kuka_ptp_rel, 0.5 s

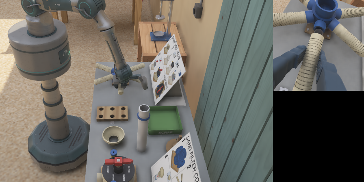R joints 18 72 84 36 51 25, 553 -56 77, -15 53 -83, 96 28 0, 32. Torso joints 398. Base. Camera 899 -1351 1192, -15 74 -65, 97 22 3

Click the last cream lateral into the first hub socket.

PTP_REL {A1 -0.61, A2 2.26, A3 -0.62, A4 1.63, A5 -0.97, A6 -1.31}
GRIP(22.3)
